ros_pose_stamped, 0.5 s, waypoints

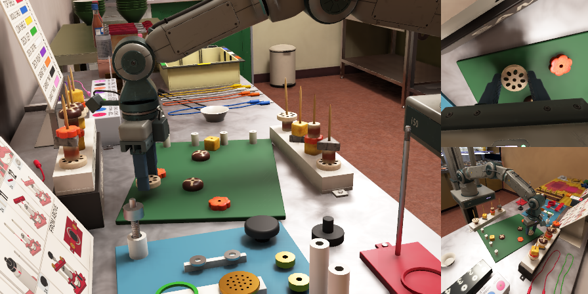R 760 94 42, -1 0 -100, -26 -97 0, 44. Base. Camera 690 975 422, -7 -93 -35, -99 10 -5
pose: {position: {x: 0.7600, y: 0.0937, z: 0.0425}, orientation: {x: -0.992, y: 0.129, z: 0.004, w: 0.001}}
gripper: {position: 0.0438}
base: {forward: 0.0000, left: 0.0000, turn_left: 0.000}

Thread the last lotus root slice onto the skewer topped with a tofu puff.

pose: {position: {x: 0.6843, y: 0.0548, z: 0.1049}, orientation: {x: -0.996, y: 0.089, z: 0.002, w: 0.002}}
gripper: {position: 0.0435}
